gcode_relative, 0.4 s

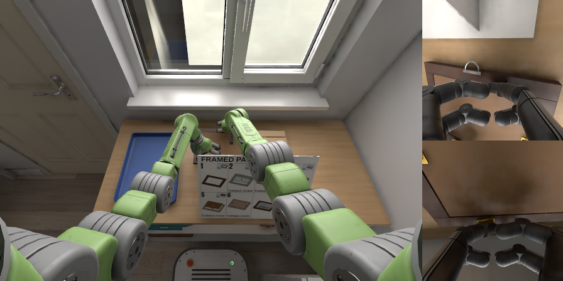R 723 -92 35, 48 4 -88, 1 100 4, 0, tips 0 0 146, 18 11 108, -18 11 108, -18 -12 108. L 550 1 33, -8 -37 -92, 1 93 -38, 0, tips 0 -1 146, 18 -11 108, -18 -11 108, -18 11 108. Base. Head 0 56. Camera 105 0 853, 55 0 -83, 0 -100 0

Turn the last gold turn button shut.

T1 G91 G1 X-10.6 Y-8.9 Z-0.2 A0.0 B3.3 C0.0 S0.0
T2 G91 G1 X11.5 Y8.3 Z-0.5 A-0.1 B-0.2 C-0.1 S0.0
T2 M100 (thumb) 0.7 0.7 0.9
